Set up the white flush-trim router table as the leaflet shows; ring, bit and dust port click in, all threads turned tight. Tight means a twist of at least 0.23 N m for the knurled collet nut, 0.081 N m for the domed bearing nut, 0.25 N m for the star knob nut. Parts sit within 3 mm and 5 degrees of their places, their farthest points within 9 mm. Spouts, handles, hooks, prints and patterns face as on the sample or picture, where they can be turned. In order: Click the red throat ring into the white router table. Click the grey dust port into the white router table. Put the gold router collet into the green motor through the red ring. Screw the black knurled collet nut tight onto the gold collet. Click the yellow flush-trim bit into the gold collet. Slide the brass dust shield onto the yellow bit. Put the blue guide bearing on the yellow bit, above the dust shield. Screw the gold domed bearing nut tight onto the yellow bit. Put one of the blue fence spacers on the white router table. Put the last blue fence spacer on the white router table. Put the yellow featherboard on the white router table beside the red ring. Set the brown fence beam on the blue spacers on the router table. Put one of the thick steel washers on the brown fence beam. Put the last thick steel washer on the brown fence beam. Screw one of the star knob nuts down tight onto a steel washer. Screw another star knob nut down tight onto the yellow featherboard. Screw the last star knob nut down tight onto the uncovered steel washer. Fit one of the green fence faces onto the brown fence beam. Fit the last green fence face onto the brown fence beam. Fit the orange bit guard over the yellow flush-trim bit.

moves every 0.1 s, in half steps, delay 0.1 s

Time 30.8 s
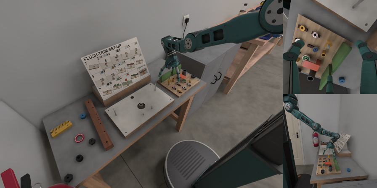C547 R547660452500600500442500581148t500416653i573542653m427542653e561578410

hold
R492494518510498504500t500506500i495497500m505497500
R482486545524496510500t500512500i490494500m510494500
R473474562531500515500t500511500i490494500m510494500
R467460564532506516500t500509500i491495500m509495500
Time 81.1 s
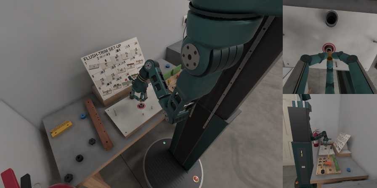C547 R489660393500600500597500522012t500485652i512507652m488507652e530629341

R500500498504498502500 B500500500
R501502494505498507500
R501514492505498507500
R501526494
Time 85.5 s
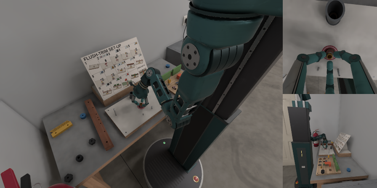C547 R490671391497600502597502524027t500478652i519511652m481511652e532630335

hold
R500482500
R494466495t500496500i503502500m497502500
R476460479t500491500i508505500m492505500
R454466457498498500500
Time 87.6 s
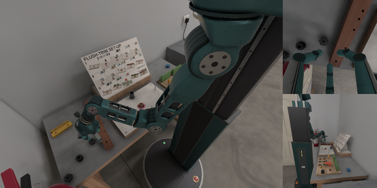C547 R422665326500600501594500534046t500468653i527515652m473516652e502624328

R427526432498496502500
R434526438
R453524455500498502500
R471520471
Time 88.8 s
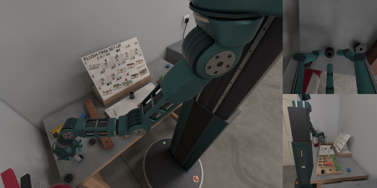C547 R406675311500600500593500536046t500468653i527515652m473516652e489617322

R500530500
R500522500
R500512500500500500500
hold
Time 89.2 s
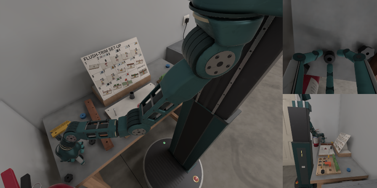C547 R406681311500600500593500536046t500468653i527515652m473516652e488616322

hold
Rt500504500i498499500m502499500
Rt500506500i496498500m504497500
Rt500506500
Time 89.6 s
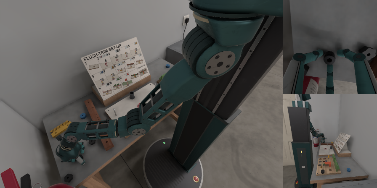C547 R406681311500600500593500536041t500472653i525515652m475515653e488616322

Rt500506500i496498500m504497500
Rt500506500i496498500m504497500
Rt500506500i496498500m504497500
Rt500501499i496498500m502499500
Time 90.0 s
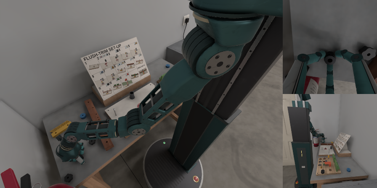C547 R406681311500600500593500536031t500478653i521512653m479512653e488616322

Rt500502499i499500500
Rt500510496i490494496m512493495
Rt500519491i481489489m521488488
Rt500523488i474485483m528484482
Rm527484483
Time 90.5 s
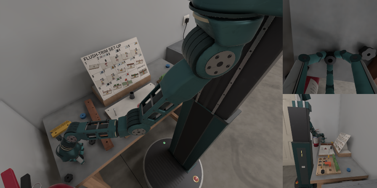C547 R406682311500600500593500536027t500480652i519511652m480511652e488616322

Rt500516492i482489490m520488489
Rt500516493i483490491m519489490
hold
R500496500
R500484500
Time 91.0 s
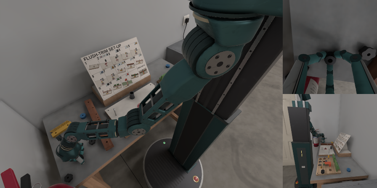C547 R406681311500600500593500536027t500480652i519511652m480511652e488616322

R500468498
R503446492500498500500
R508430483500496500500t500517492i481489490m520488489
R511424475500494500500t500519491i479488488m523486487
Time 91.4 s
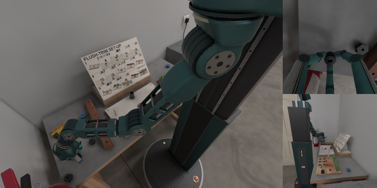C547 R407671309499600500593501537027t500480652i519511652m480511652e489617322

R513426469500492498500t500521490i476486486m525485485
R511440475500494498500t500522489i475486485m526484484
R506460483500496498500
R503480492
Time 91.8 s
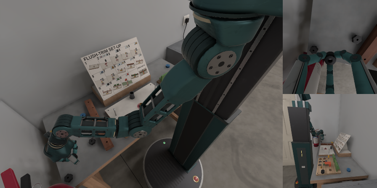C547 R409659304500600500591500541027t500480652i519511652m480511652e489616320

R500492496
hold
hold
hold
B495500497
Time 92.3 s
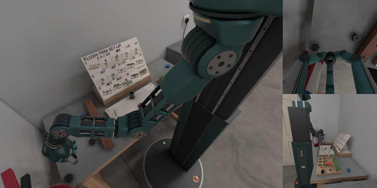C547 R409658304500600500591500541027t500480652i519511652m480511652e489616319

B486500492
B475500486
B464501481
B455501475
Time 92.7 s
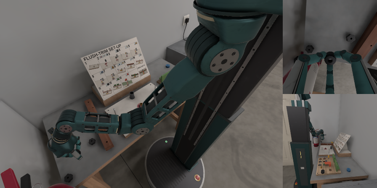C547 R415658314501600500592499538027t500480652i519511652m480511652e496616327

R506496506 B447501471
B442502469
B436502464
B433502463
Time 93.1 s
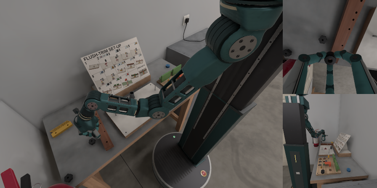C547 R437658344501600500596499528027t500480652i519511652m480511652e515616345

B430502463
R502498500500500502500 B430503461
R502498500 B431503462
B434502465
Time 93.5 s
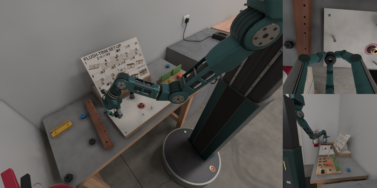C547 R461658370500600500598500518027t500480652i519511652m480511652e542616365

B439502469
B445502470
B452502473
B461501479
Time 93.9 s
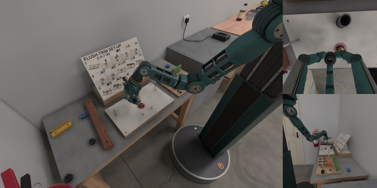C547 R486657393499600500600501508027t500480652i519511652m480511652e564616379

B470501485
R495502495 B480501491
B491500495
B499500492
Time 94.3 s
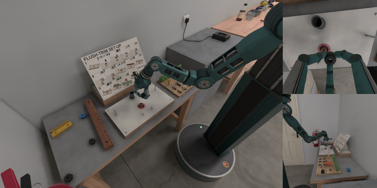C547 R494657397499600500600501506027t500480652i519511652m480511652e573616383

B503500478
B504500459
R502498506 B505500443
B505500434
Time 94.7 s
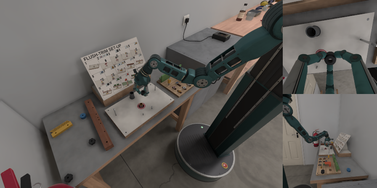C547 R494658411500600500600500496027t500480652i519511652m480511652e573616390

B506500430
R500500500 B506500431
B506500438
B504500449
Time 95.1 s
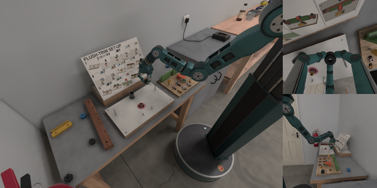C547 R502658441500600500597500475027t500480652i519511652m480511652e574616402

B503500464
R502498499 B502500481
R500498497
hold
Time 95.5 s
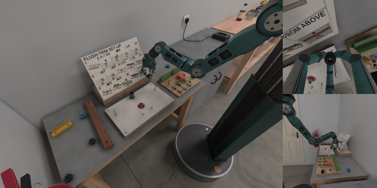C547 R506658448500600500595500470027t500480652i519511652m480511652e575616406

R498500497
hold
hold
Rm526484483
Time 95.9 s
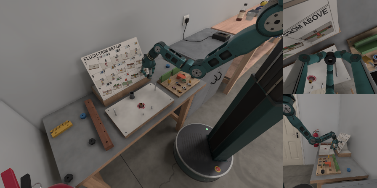C547 R505658447500600500595500470027t500480652i519511652m480511652e575616406

hold
hold
R498494494500494500500
R495490486500486500500
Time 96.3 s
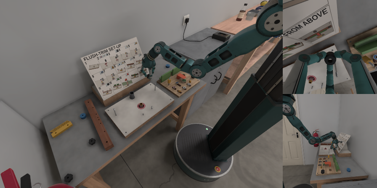C547 R505657447500600500596500473027t500480652i519511652m480511652e575616406

R491494470500468500500
R487500450500452500500
R483506438500440500500
R482508434500434500500
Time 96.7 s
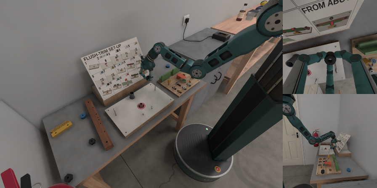C547 R502657438500600500600500503027t500480652i519511652m480511652e574617404

R482508434500432500500
R482506437498432501500m526484484
R481506435497432500500m526484484
R481506435499432498500m526484483
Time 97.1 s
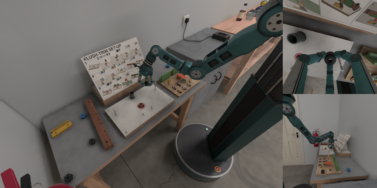C547 R498659422500600500583500556027t500480652i519511652m480511652e571615402

R481508432500432500500m526484483
R481506432498432501500m526484483
R482506434500432500500m526484484
R481506435500432500500m526484484
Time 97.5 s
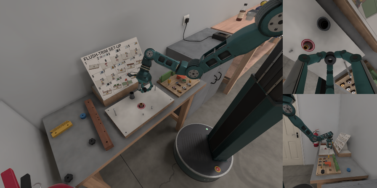C547 R494661408500600501546499589027t500480652i519511652m480511652e564612400

R482508434499432498500m526484483
R482508434499432498500m526484483
R483508441498436501500m526484483
R484510450498444501500m526484483
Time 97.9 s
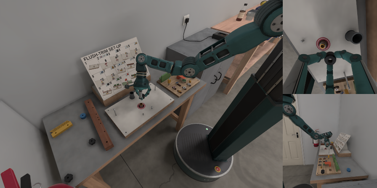C547 R491662396500600500505500600027t500480652i519511652m480511652e555605396

R490518468500466500500m526484483
R496526483500486500500t500519491i477487487m523485486
R499520496t500518491i479488488m522486487
Rt500515493i482490491m518488490
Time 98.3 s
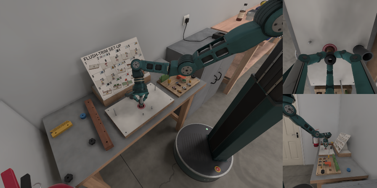C547 R489667392500600500489500599027t500480652i519511652m480511652e551601394

Rm518488490
Rm518487489
R502502499m519487489
R500506497m519487489
R500512497500502500500m518487489
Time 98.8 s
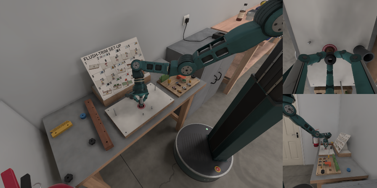C547 R489667392500600500489500599027t500480652i519511652m480511652e551601394

R502516499i482490490m518487489
R502516499m518487489
R500514500m518487489
R497508500m518487489
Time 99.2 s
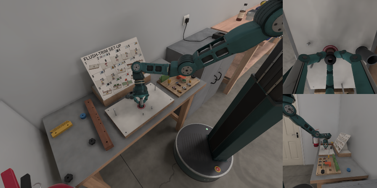C547 R490670391500600500490500599027t500480652i519511652m480511652e551601394

R500504500m518487489
R502502499t500516493i481489490m520487489
R503502500t500518492i478488488m522485487
R501500502t500521490i476486486m525484485
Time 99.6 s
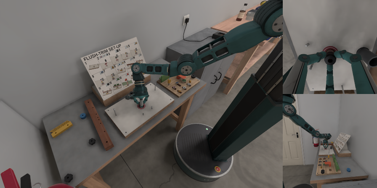C547 R489671391500600500490500599027t500480652i519511652m480511652e551601394

Rt500522489i475486485m526483484
R498500501m526483484
R497502500m525483484
Rm525483484
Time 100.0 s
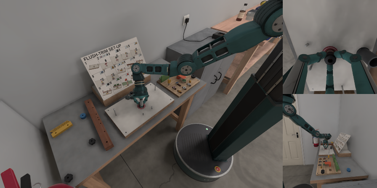C547 R489672391500600500490500599027t500480652i519511652m480511652e550600394

R500502497m525483484
R502504499m525483484
Rm525483484
Rm526483483
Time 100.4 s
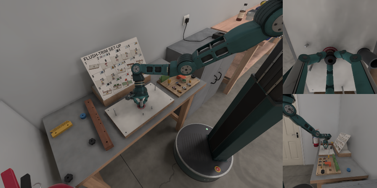C547 R489672391500600500490500599027t500480652i519511652m480511652e550600394

Rm525483484
Ri475485484m525483484
R500502500500506500500m525483484
R500502500500542500500m525483484
R500502500502584499500m525483483
R500502500502606499500m526483484
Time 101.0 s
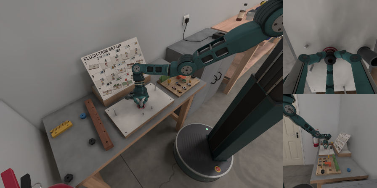C547 R489672391500600500510500600027t500480652i519511651m480511652e556606393

R500502500500602500500m525483484
R502502499500566503500m525483484
Rm525483484
Rm525483484
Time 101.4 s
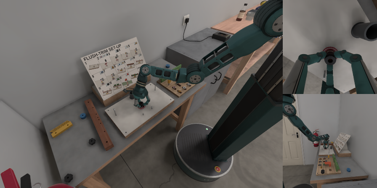C547 R489672391500600500562500578027t500480652i519511652m481511652e565614391

Rm525483484
Rt500516492i480489489m520487489
R504498502t500506498i493496497m507495497
R503494508t500499500i501500500m499500500
R498496521t500499500
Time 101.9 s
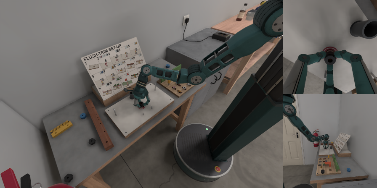C547 R489672392500600500562500578030t500477653i520512652m479512652e565614391

R494496536t500499500i501501500m498501500
R498496548t500500499i502501500
R508500553t500498498i505503500m496502499
R524502544t500498497i506504500m495503500
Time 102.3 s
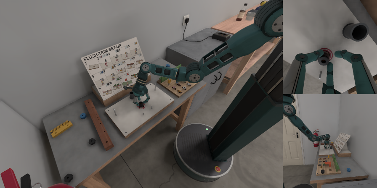C547 R489672399499600500563501578039t500469654i522513652m477513652e564613394

R538500529m496502500
R544498510t500500498i503502501
R546500492500500497500
R537500473
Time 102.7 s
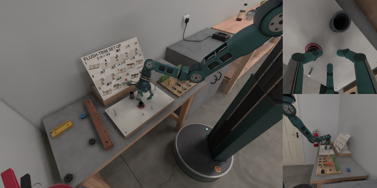C547 R496672403500600500564500577044t500471651i527516652m474515652e570617395

R524502461
R506502457
R491502460500498500500t500495502
R475500469t500494503
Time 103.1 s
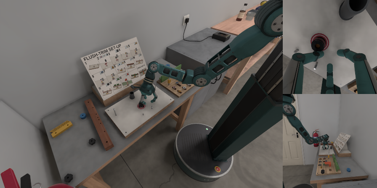C547 R499672395500600500563500578044t500472650i527516653m473515652e573619391

R465500478t500493503
R458500493t500494502
R457500509
R463500524t500498501
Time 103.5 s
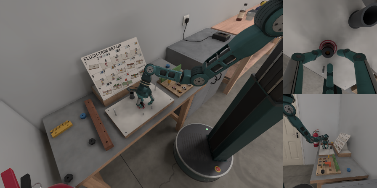C547 R491672394500600500563500578048t500465653i527516653m473515652e567616391

R474500533
R492500537t500503500
R508500536
R524500530t500504499
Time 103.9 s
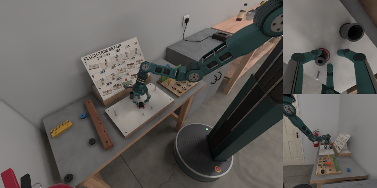C547 R490672401500600500563500578049t500465654i527516653m473515652e564613395

R533500523
R542500507t500506498
R545500490
R539500472
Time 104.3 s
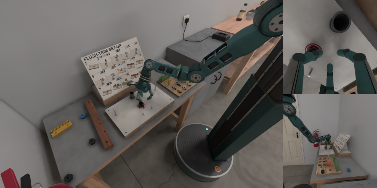C547 R497672403500600500563500577044t500472651i527516653m473515652e570617395

R525500463
R509502457t500497501
R493504459t500496502
R476502466t500494502
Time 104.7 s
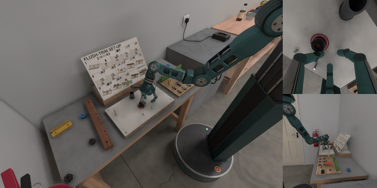C547 R499672395500600500563500578042t500474651i527516653m473515652e573619391

R464502477t500492502
R457500491t500492502
R455498510
R463500524t500497501
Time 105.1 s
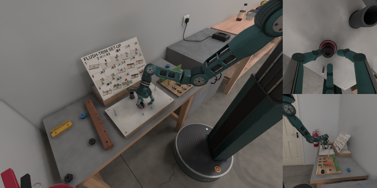C547 R491672394500600500562500578048t500465653i527516653m473515652e567616391

R474500533
R492500537t500502500
R508500536t500503499
R523500528t500504499
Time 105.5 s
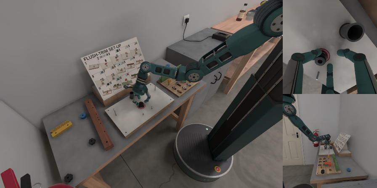C547 R489672400500600500563500578049t500465654i527516653m473515652e564613395

R532500521t500505499
R542500507t500506498
R545500490
R539500472t500502499
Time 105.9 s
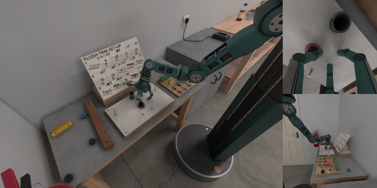C547 R496672403500600500563500577044t500471651i527516653m473515652e570617395

R525500463
R509502457t500497501
R493504459
R476502466t500494502
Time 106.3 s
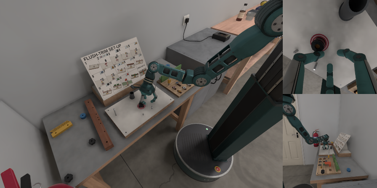C547 R499672396500600500563500578042t500475650i527516653m473515652e573619391

R465500476t500492503
R457500491t500491503
R454500508t500493502
R462500522
